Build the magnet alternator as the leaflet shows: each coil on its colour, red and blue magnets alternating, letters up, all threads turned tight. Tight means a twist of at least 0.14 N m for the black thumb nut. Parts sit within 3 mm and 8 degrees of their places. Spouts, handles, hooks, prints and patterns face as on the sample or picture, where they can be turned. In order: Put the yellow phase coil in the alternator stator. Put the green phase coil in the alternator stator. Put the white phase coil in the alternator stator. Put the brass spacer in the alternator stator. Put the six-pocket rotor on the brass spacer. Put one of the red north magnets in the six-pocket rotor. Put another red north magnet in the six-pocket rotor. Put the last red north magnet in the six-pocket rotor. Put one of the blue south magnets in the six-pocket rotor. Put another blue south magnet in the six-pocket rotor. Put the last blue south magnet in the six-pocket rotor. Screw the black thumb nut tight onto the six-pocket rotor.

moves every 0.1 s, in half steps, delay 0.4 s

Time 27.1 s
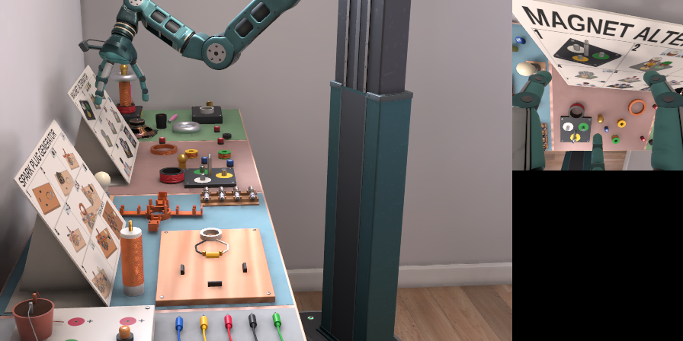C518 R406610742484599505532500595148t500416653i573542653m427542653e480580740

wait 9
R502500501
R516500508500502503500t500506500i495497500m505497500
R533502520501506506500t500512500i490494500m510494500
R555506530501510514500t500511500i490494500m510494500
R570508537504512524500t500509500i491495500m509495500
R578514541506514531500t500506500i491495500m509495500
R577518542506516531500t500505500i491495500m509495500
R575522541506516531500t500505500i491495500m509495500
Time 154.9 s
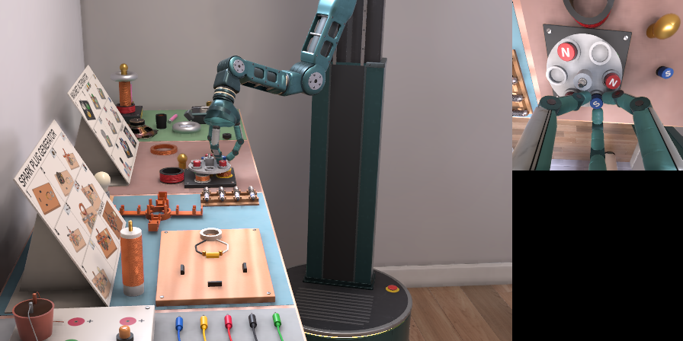C518 R480654739500600500535500594021t500479652i515509652m484509652e540609791

R501460508497498503500t500498501i503502501m497502501
R502452533493494512500
R503456559488492521500m498501500
R501470574486488527500t500499500
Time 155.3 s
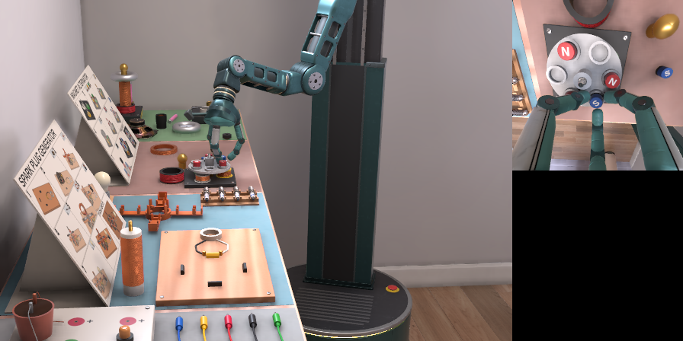C518 R480652740500600500535500594027t500478652i518511652m481511652e540609791

R503486578485486531500
R502496579488486534500
R503502578491488536500
R502506577495490537500
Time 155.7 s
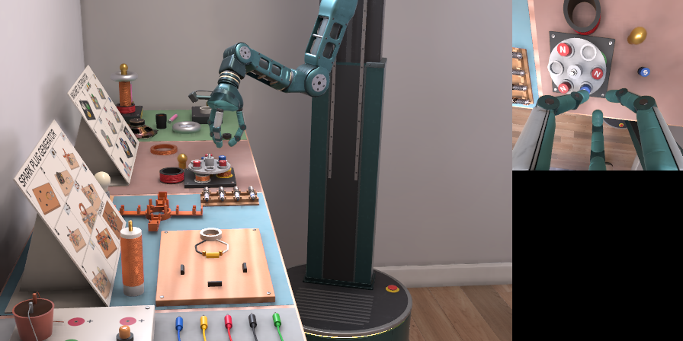C518 R480643750487599492528512595031t500476653i520512652m479512652e547612799

R503510572498494534500
R500516560499500523500
R500520541501504511500
R499514520
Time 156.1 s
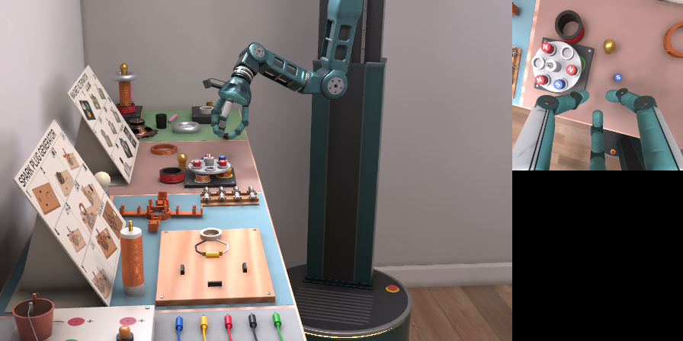C518 R479643766463591482515525596031t500476653i520512652m479512652e564616808

R501506506
hold
hold
R490502497501500496500
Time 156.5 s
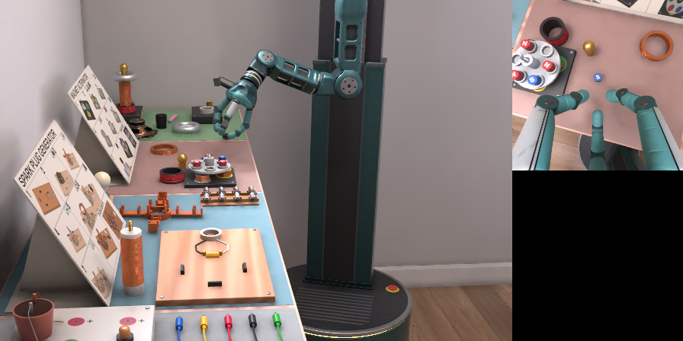C518 R479645775453587482513527596031t500476653i520512652m479512652e572616810

R478504492505500488500
R469508487509500479500
R465512486511498470500
R463514485512500466500
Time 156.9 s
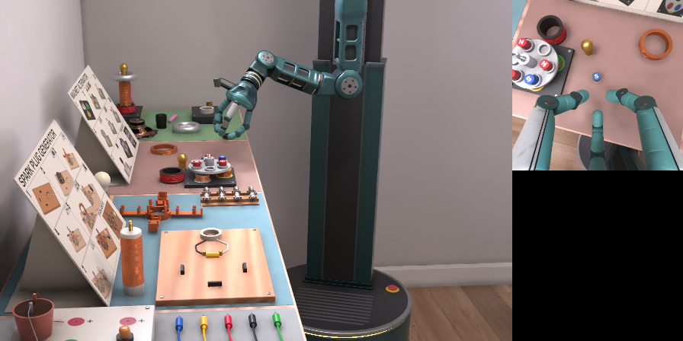C518 R479646775454587482513526596031t500476653i520512652m479512652e571616810

R463514485514500465500
R466516485514500465500
R466522488512500466500
R476540491510500472500
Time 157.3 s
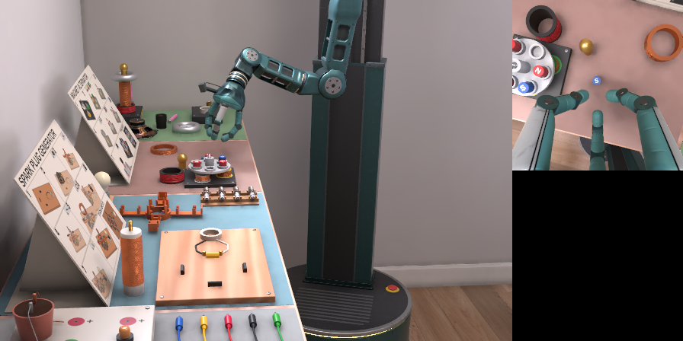C518 R472648772472595489517516597031t500476653i520512652m479512652e554614807

R485554493508500481500
R494554498503500490500
R498542499
R502524501
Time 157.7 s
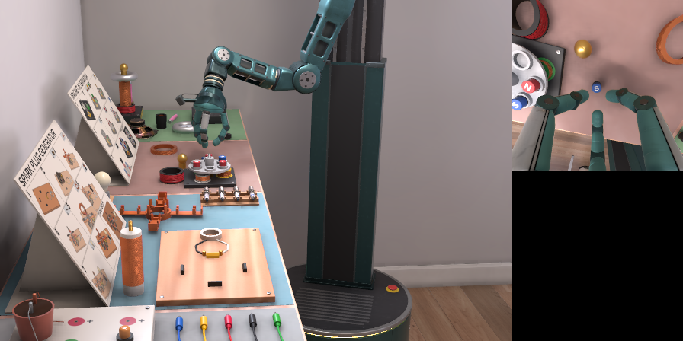C518 R466654770496600498519502598031t500476653i520512652m479512652e536609802

hold
hold
hold
Rt500506500i496497500m504497500
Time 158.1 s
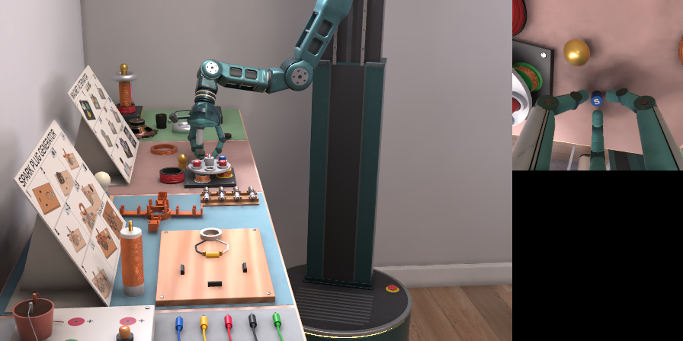C518 R466663770500600500519500598031t500476653i520512652m479512652e533607801

R500500500t500511500m509495500
Rt500505500i495497500m509495500
Rt500503500i495497500m504497500
Rt500498500i495497500m500500499
Rt500505499i496498498m504497498
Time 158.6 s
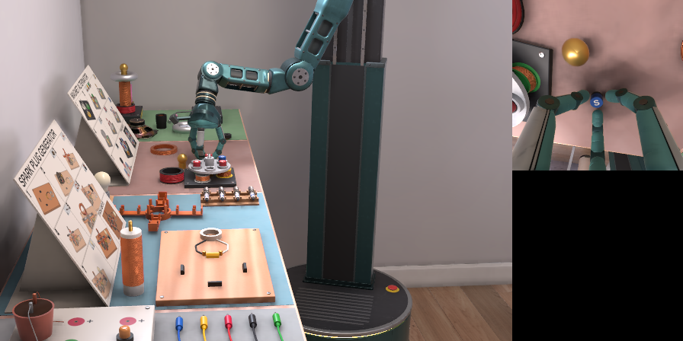C518 R466663770500600500519500598024t500481653i518510653m482510652e533608802

Rt500510496i490495494m511494494
Rt500511495i489494493m513493494
hold
hold
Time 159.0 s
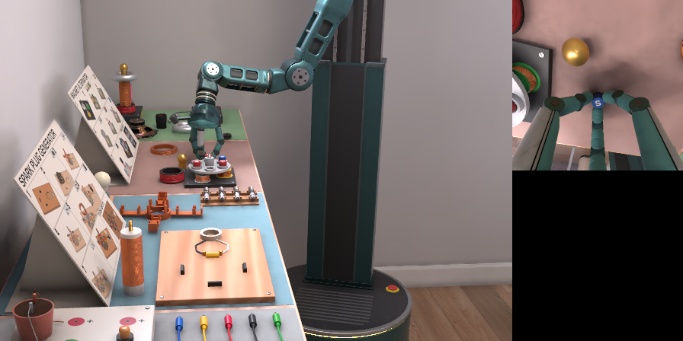C518 R466663770500600500519500598018t500482653i515509653m485509652e533608802

R500484500
R500468500
R500454500500500503500
R501446496499502504500
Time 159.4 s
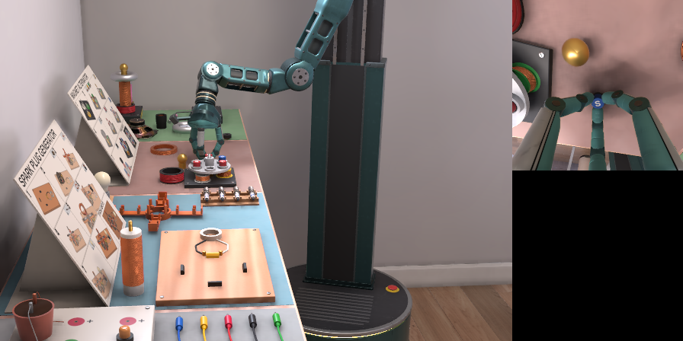C518 R466663770500600500519500598015t500484652i514508652m487508652e533608802

R500440484494506513500
R499438470489510522500
R498448452485512524500t500510495i489494494m513494493
R497460435485514521500m513494493
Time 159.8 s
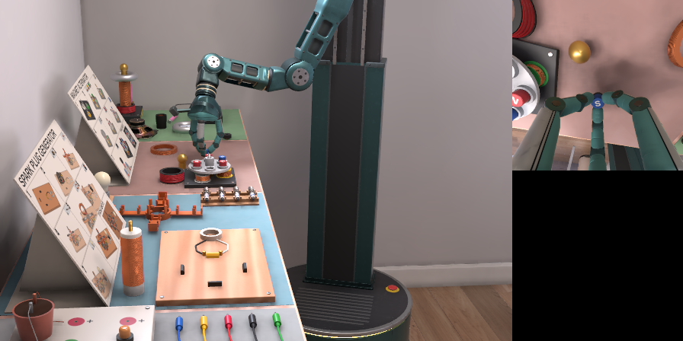C518 R466655769498600500519501598015t500484652i514508652m487508652e534608801

R493474424493514505500t500511495i487493493m514493492
R488484417503514487500t500512494i486492492m516492491
R484492419509512476500t500513494i485492492m517492491
R487498427510510475500m516492491
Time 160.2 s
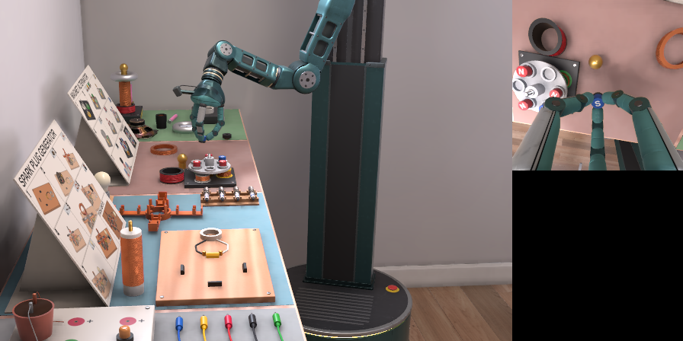C518 R465643760482598491526513596015t500484652i514508652m487508652e539610800

R493500442508504481500m516492491
R496498458506500489500m516492491
R499498479m516492491
R501498493500498500500m517492491
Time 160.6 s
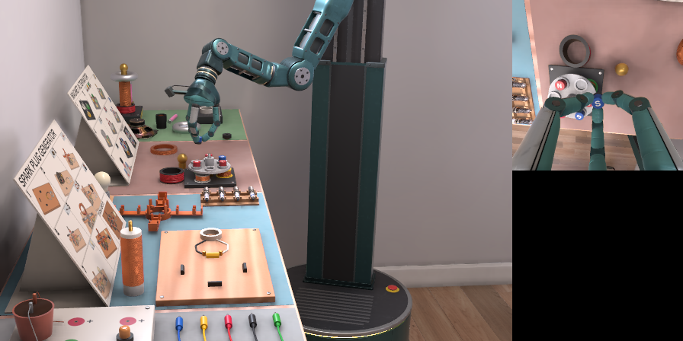C518 R462642744495600497536504593015t500484652i514508652m487508652e529603790

Rm517492491
Rm517492491
R499502502t500510495i489494494m513495493
R500512497t500509496i490495495m512495494
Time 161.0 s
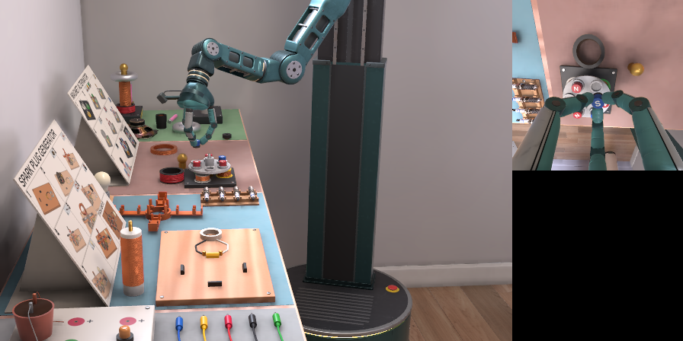C518 R462641738500600500536500593015t500484652i514508652m487508652e525599785

R499526494m512495494
R501536496i490495495m512495494
R500540497m512495494
R500534500m512495494
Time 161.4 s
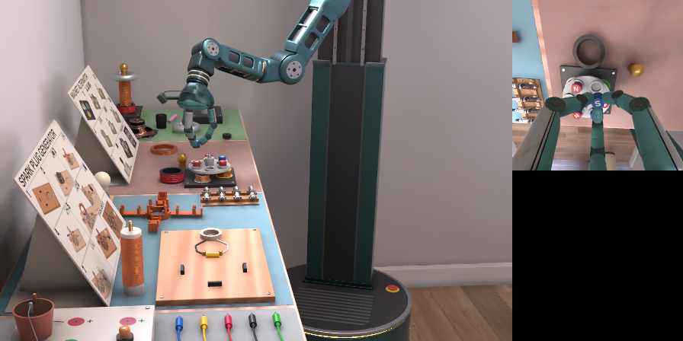C518 R462642738499600500536500593015t500484652i514508652m487508652e525599785

R500524500m513496494
R500518500m513496493
R500514500m513496493
R502508501m513496493
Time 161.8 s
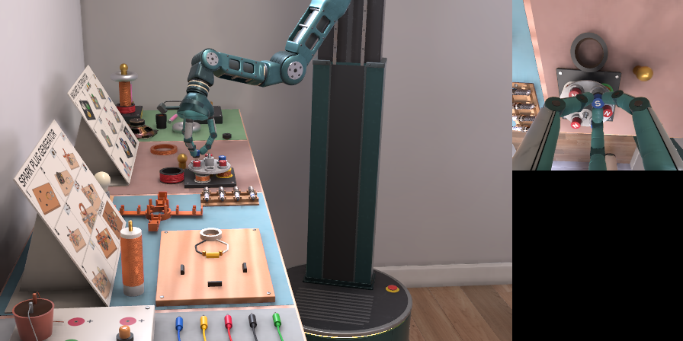C518 R462650737500600500536500593015t500484652i515508652m487508652e526600785

R502504501m513496494
Rm513496494
Rm513496494
R500500500m513496494
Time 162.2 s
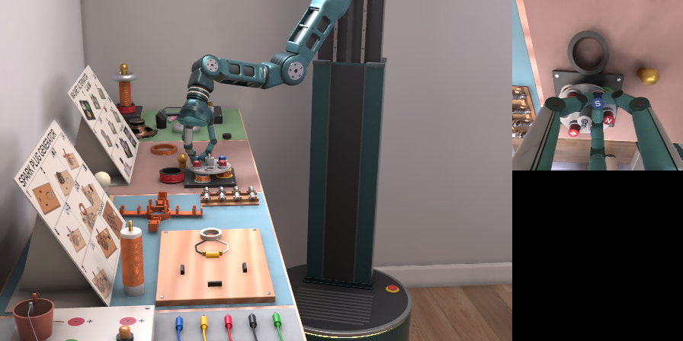C518 R462653737500600500536500593015t500484652i515508652m487508652e526600786

Rm513496494
Rt500506497i494497497m508498496
Rt500501500i499499500m501500500
R500500500500498500500t500499500i501500500m499500500
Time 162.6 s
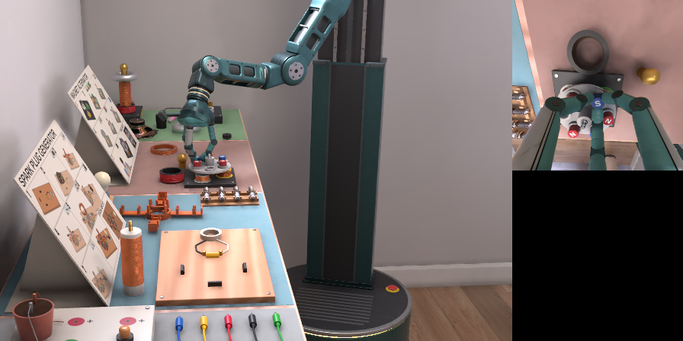C518 R462653737499600500536500593015t500484652i515508652m487508652e526600786

Rt500498500i501501500m499501500
R500500500t500498500i502501500m498501500
Rt500497500i502501500m498501500
Rt500495500i504502500m496502500
Rm496502500
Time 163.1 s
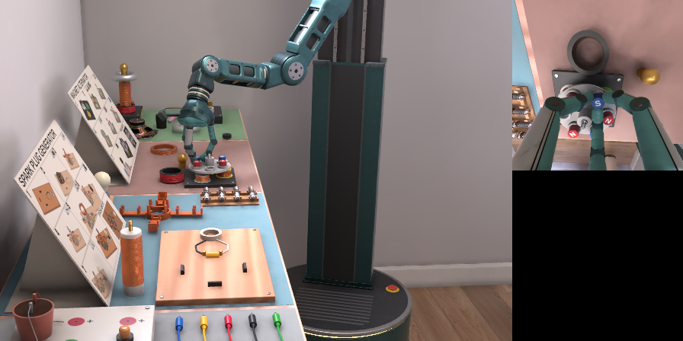C518 R462653737499600500535500594018t500483653i516509653m485508652e526600786

R500490500i502501500
R500474500
R504456511497502503500t500498500i502501500m498501500
R513440531494504511500
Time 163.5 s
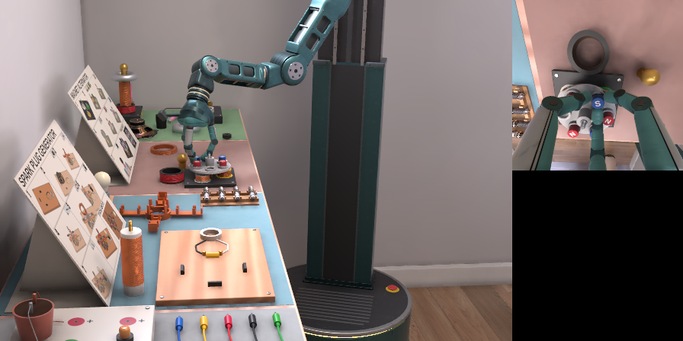C518 R462653737500600500535500594025t500479653i518511652m483510652e526600786

R521442553488508518500
R528456570484510526500
R532474581483512530500
R533486582482514532500
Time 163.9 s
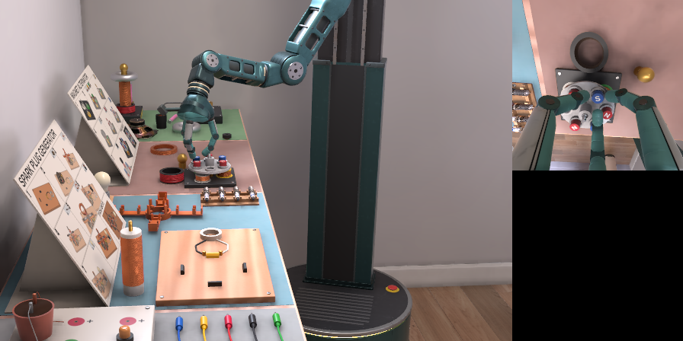C518 R462647739498600499535502593030t500476653i520512652m480511652e528602788

R533494582483516533500
R532500581485516534500
R533502582487516531500
R534502585488518527500
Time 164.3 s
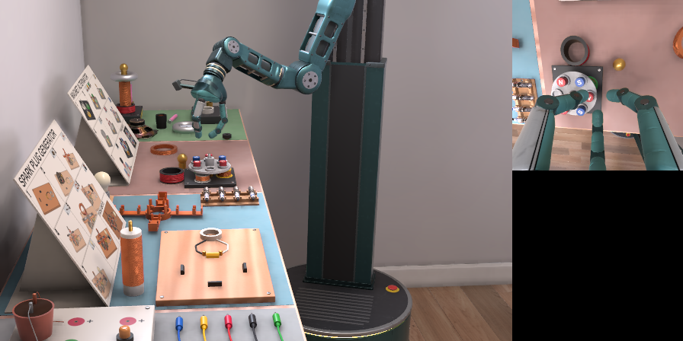C518 R467638753478597488540520589032t500475653i522512653m479512652e546612801

R530500580492520519500
R523500563498516509500
R515502541502510501500
R505502519
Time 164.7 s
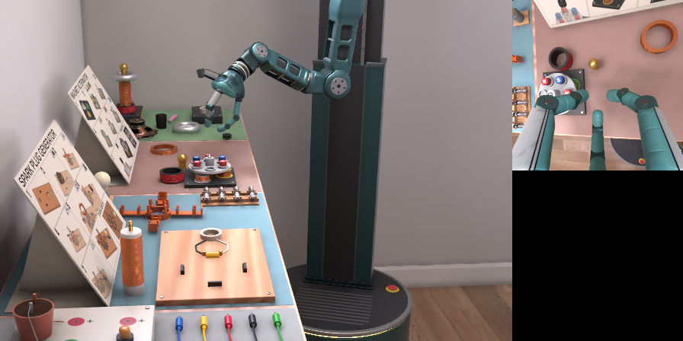C518 R474637770455587481543540581032t500475653i522512653m479512652e571616810

hold
hold
hold
B501500504
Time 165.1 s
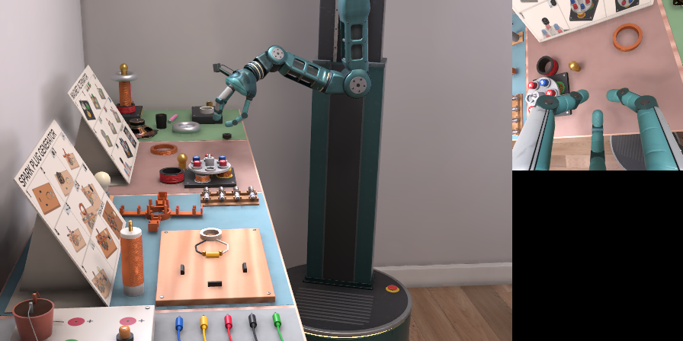C518 R478637782448584484548545575032t500475653i522512653m479512652e580615810

B505500517
B511500535
R501502496 B517501552
B520501561
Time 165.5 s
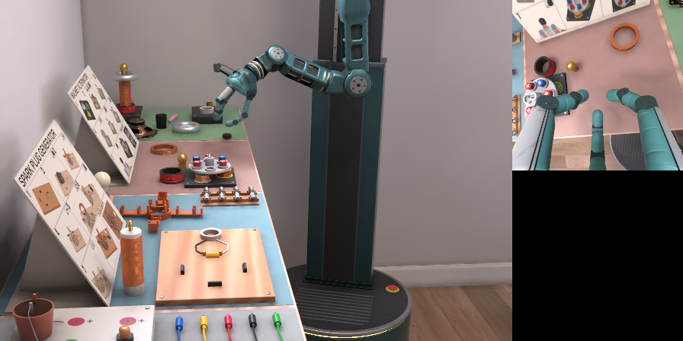C518 R478637782448584484548544576032t500475653i522512653m479512652e579615810

R502502494 B519501560
B516501551
B512500537
B506500517
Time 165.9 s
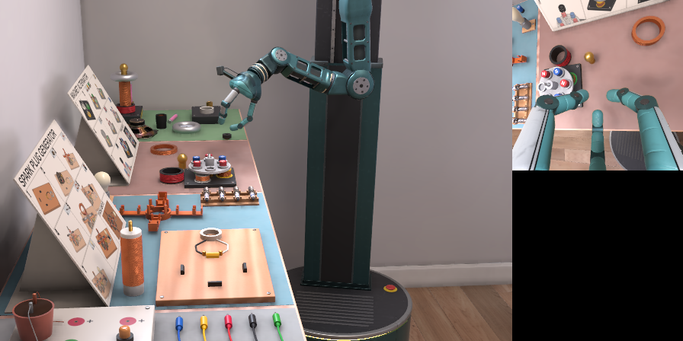C518 R484637764451584477538544581032t500475653i522512653m479512652e581615805

R499498504 B504500503
R497498503 B508500497
B517500496
B526500495
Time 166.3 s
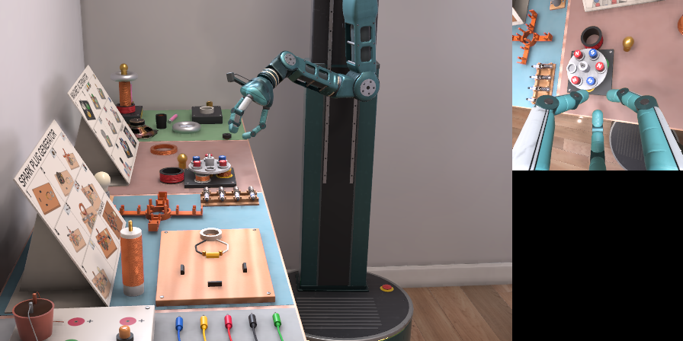C518 R491637748454584472528544585032t500475653i522512653m479512652e583615801

B533500495
B540500494
B546500493
B552500492
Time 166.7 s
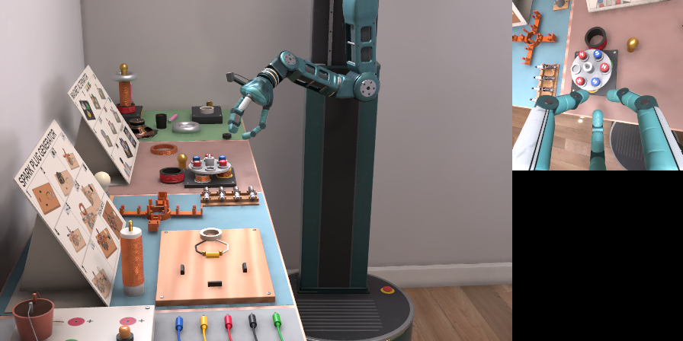C518 R490637744453584472529544585032t500475653i522512653m479512652e582615795

B557500492
B562499491
B566499490
B569499491
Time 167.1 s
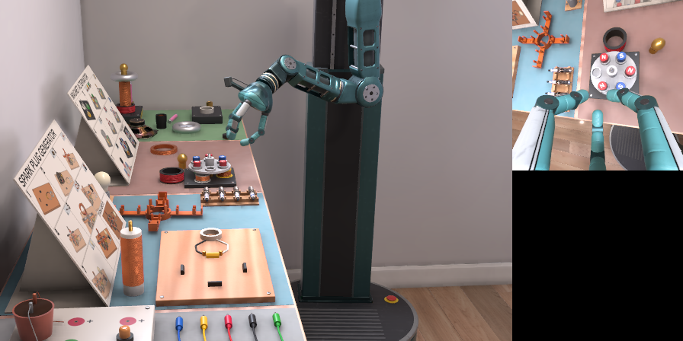C518 R489637726453584473531544584032t500475653i522512653m479512652e582615776

B572500491
B573499490
B574499489
B574499490
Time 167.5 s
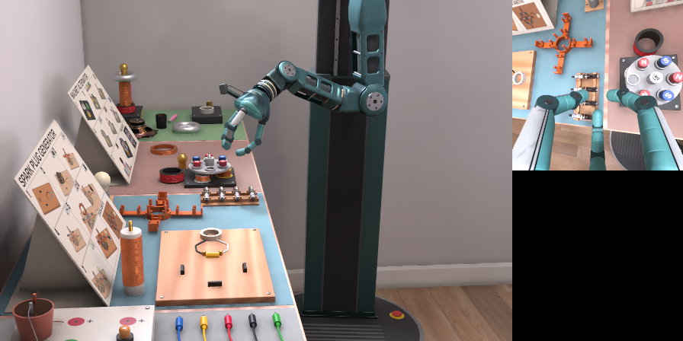C518 R487637701452584475533544583032t500475653i522512653m479512652e581615748

B574499491
B572499490
B569499491
B566500492
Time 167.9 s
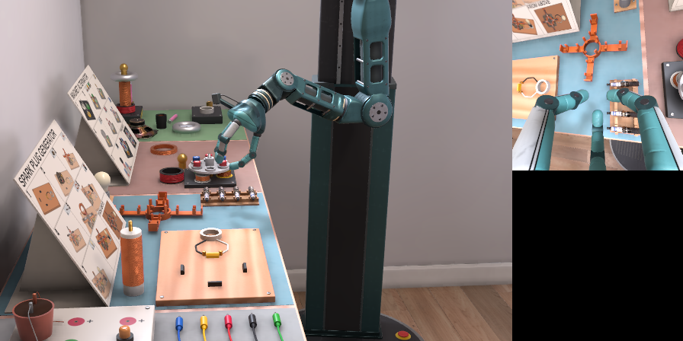C518 R483637672451584476536544582032t500475653i522512653m479512652e579615717

B562500492
B557500491
B552500491
B546500493
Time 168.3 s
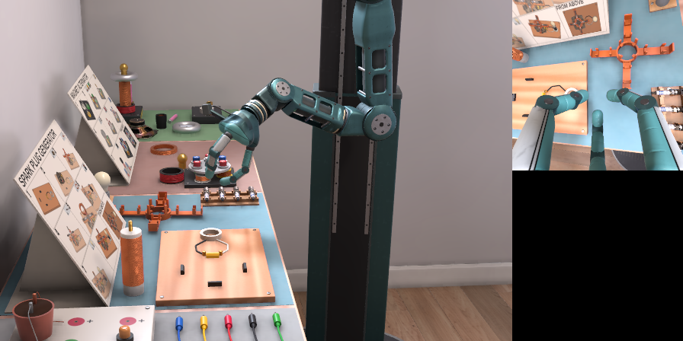C518 R479637645451584478538544581032t500475653i522512653m479512652e576615687

B540500494
B533500495
B526500496
B518500497
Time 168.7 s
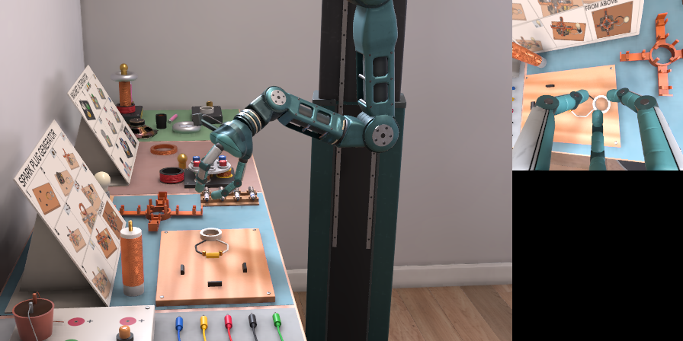C518 R475637625450584479540544581032t500475653i522512653m479512652e573615665

B510500498
B504500498
B502500494
B503500487
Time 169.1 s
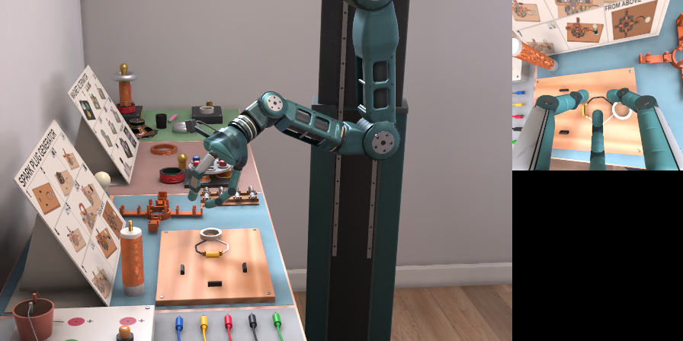C518 R473637614450584479541544580032t500475653i522512653m479512652e571615653

B506500477
R498502499500502500500 B509500468
B511500460
B513499453
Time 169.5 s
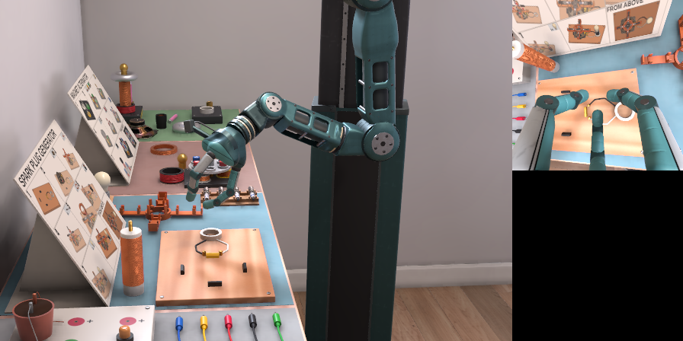C518 R472637615450584480542544579032t500475653i522512653m479512652e571615651

B515499446
B517499440
B518499434
B519499428
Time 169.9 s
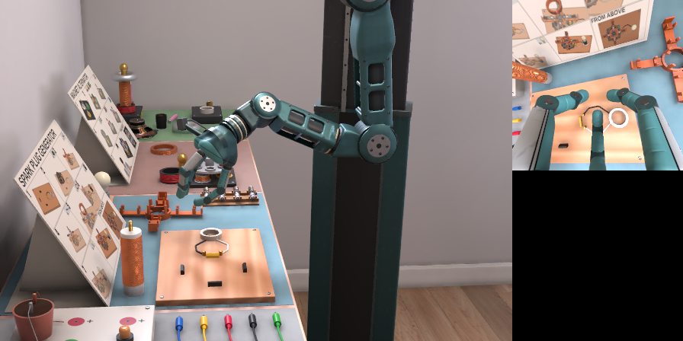C518 R465637621448584486551544574032t500475653i522512653m479512652e568615646

R499500502 B520498424
B522498420
B523498418
B523498417
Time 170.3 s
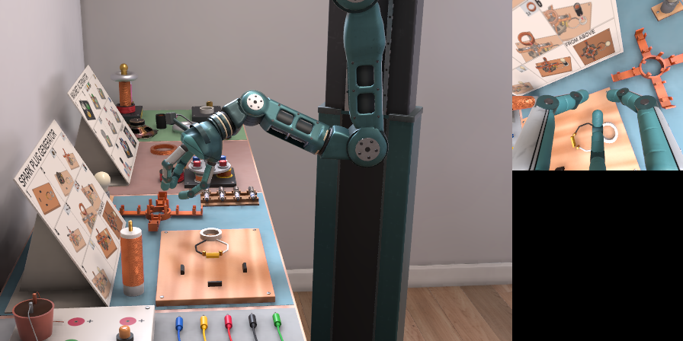C518 R456637633446584496564544563032t500475653i522512653m479512652e562615639

B523498416
B523498416
B523498416
B522498417
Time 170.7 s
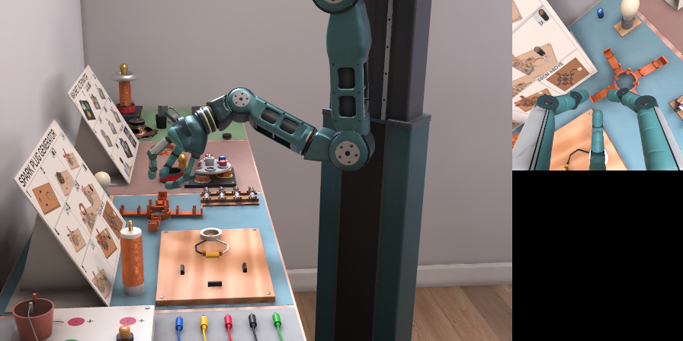C518 R448637651447584509577544545032t500475653i522512653m479512652e552615631

B522498420
B521498424
B520498428
B518498433
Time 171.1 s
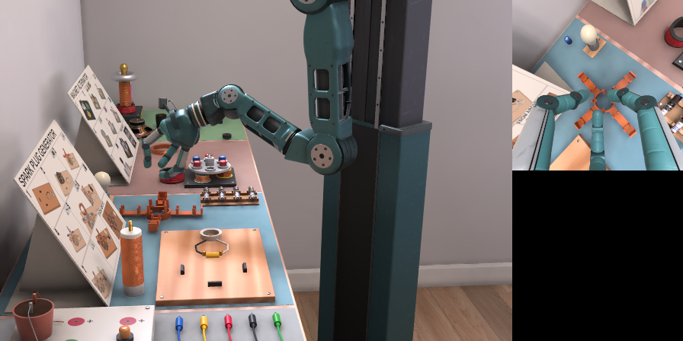C518 R445637671451584522586544525032t500475653i522512653m479512652e540615626

B517498439
R500500500 B515499445
B513499453
B511499459
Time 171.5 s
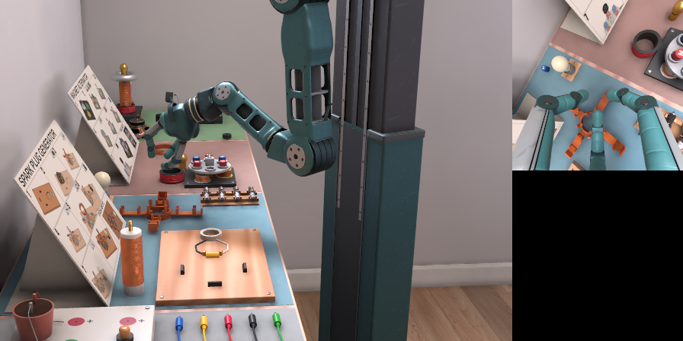C518 R446637688456584532590544506032t500475653i522512653m479512652e529615623

B509499466
B507499474
B504499483
R500498497 B502499491
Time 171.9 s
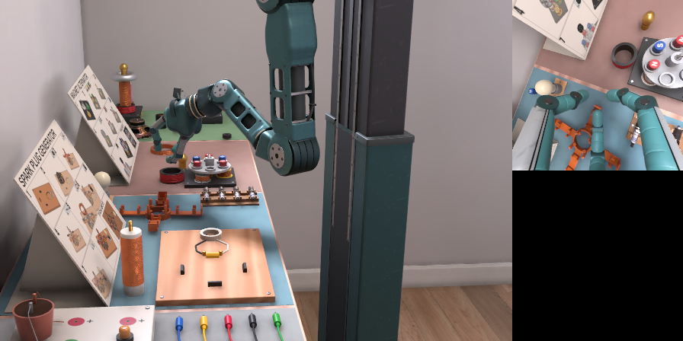C518 R448637699462584538589544493032t500475653i522512653m479512652e522615623

hold
hold
hold
hold
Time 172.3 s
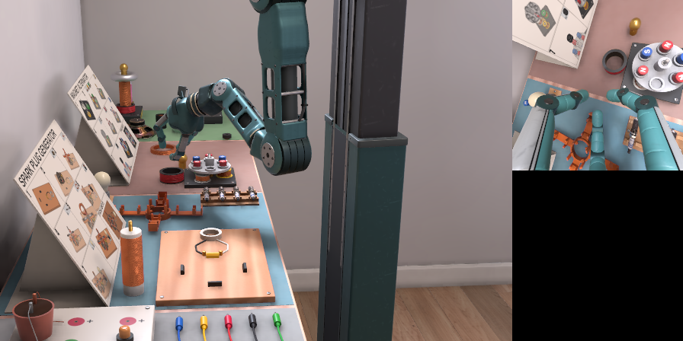C518 R449637703464584540589544488032t500475653i522512653m479512652e519615623

R488486490500496500500 B500500500
R475472477499492502500
R453462459499486504500
R435460444496482505500
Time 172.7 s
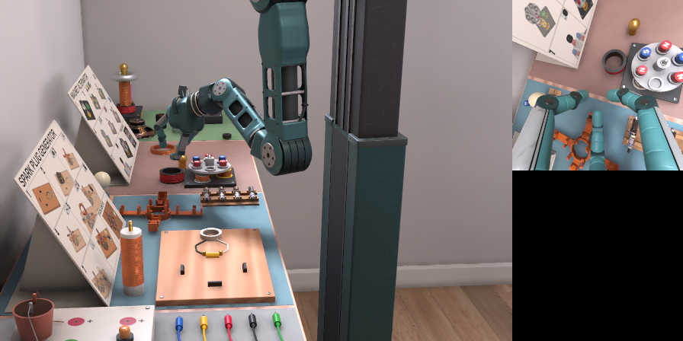C518 R450637703464584540589544488032t500475653i522512653m479512652e519615623

R421468432495480506500
R415482427493480505500
R413494423492482506500
R415498424491482505500
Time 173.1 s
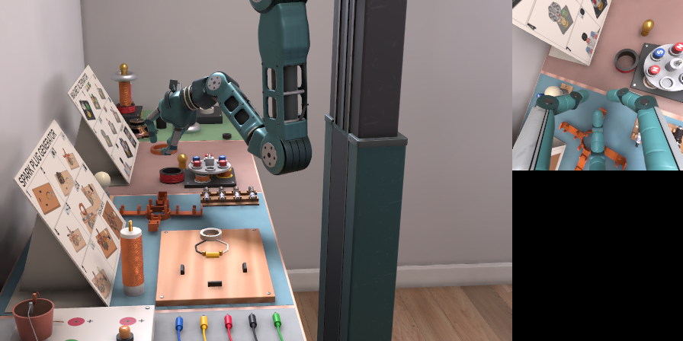C518 R441630695459584536589546495032t500475653i522512653m479512652e519615626

R416500426489482501500
R420498431490484497500
R434498445494486495500
R454500462495488496500
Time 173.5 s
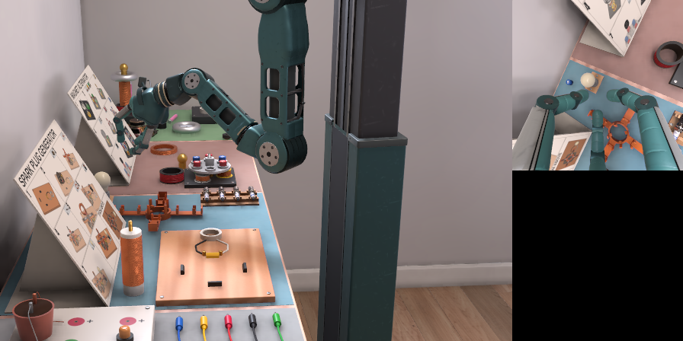C518 R423628679452584525587549504032t500475653i522512653m479512652e515616631

R478500479
hold
hold
R502498501500500500500
